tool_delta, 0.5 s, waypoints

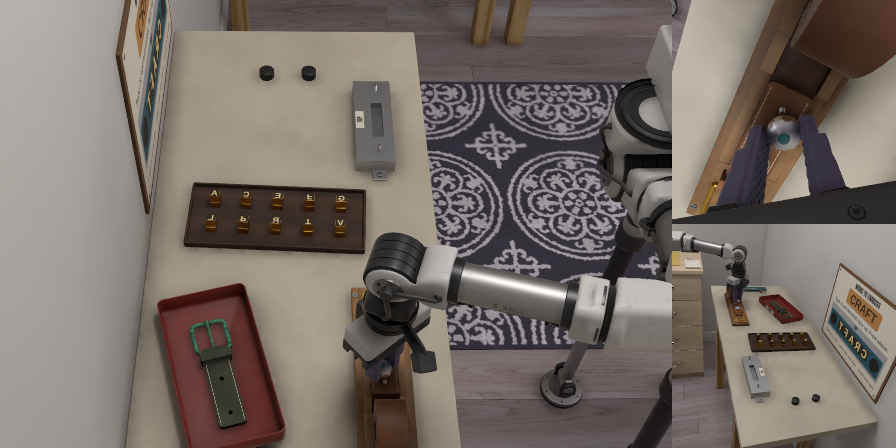R 96 1151 689, 0 100 0, -76 0 -65, 25. Camera 1990, 2 78 63, 100 -3 0

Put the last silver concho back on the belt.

R509501509501500500495
